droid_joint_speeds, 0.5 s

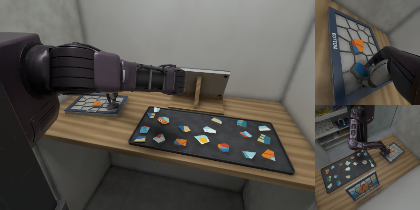R joints 61 51 -81 108 52 -46 25, 495 -112 859, 3 2 -100, 78 63 3, 16, tips 13 20 104, 13 58 105, 5 38 53, -9 36 47, -18 35 42. Torso joints 670. Base. Camera -299 -332 1307, 87 -1 -50, -1 -100 0

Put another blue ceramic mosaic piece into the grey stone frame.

[-0.01, -0.01, 0.00, -0.01, -0.01, 0.01, 0.00, 0.72, -0.003, -0.030, 0.005, -0.003, 0.031, 0.005, 0.000, 0.000, 0.000, 0.000, 0.000, 0.000, 0.000, 0.000, 0.000, 0.000, 0.000, 0.000, 0.000]
